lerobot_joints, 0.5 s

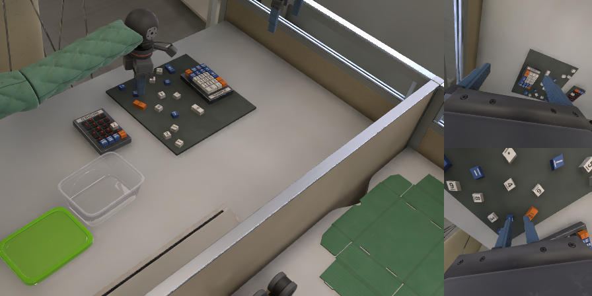R joints 58 35 -78 123 -116 98 25, 568 -35 56, 0 0 -100, 84 -54 0, 25. L joints 85 47 -79 98 88 -97 50, 821 259 285, 0 0 -100, 0 -100 0, 110. Torso joints 662. Camera 1389 -927 1088, -35 60 -72, 78 61 13
{"right_j1.pos": 57.6, "right_j2.pos": 35.2, "right_j3.pos": -77.8, "right_j4.pos": 122.8, "right_j5.pos": -116.4, "right_j6.pos": 97.7, "right_j7.pos": 25.4, "right_grip.pos": 22, "left_j1.pos": 85.4, "left_j2.pos": 47.2, "left_j3.pos": -79.3, "left_j4.pos": 97.8, "left_j5.pos": 87.5, "left_j6.pos": -97.5, "left_j7.pos": 50.2, "left_grip.pos": 100, "t1.pos": 661.7}

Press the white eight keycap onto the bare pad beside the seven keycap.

{"right_j1.pos": 54.8, "right_j2.pos": 25.2, "right_j3.pos": -78.6, "right_j4.pos": 120.3, "right_j5.pos": -120.5, "right_j6.pos": 101.0, "right_j7.pos": 44.9, "right_grip.pos": 22, "left_j1.pos": 85.5, "left_j2.pos": 47.1, "left_j3.pos": -79.3, "left_j4.pos": 97.9, "left_j5.pos": 87.5, "left_j6.pos": -97.5, "left_j7.pos": 50.3, "left_grip.pos": 100, "t1.pos": 661.8}
